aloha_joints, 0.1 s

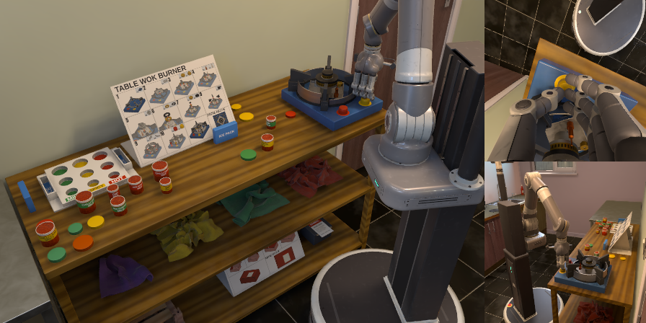R joints 99 20 5 113 -17 55 -157, 21 -479 101, 0 0 -100, 65 76 0, 0, tips 0 -14 176, 30 9 178, 0 8 178, -30 7 177. Torso joints 741. Base. Camera 619 1108 1010, -5 -80 -60, -100 9 -4
[1.721, 0.348, 0.079, 1.979, -0.288, 0.954, -2.733, 0.00, 0.000, -0.014, 0.176, 0.030, 0.009, 0.178, 0.000, 0.008, 0.178, -0.030, 0.007, 0.177, 0.741, 0.000, 0.000, 0.000]

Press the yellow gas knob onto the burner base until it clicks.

[1.719, 0.374, 0.078, 1.983, -0.283, 0.923, -2.721, 0.00, 0.000, -0.007, 0.173, 0.030, 0.008, 0.178, 0.000, 0.003, 0.178, -0.030, 0.006, 0.177, 0.740, 0.000, 0.000, 0.000]
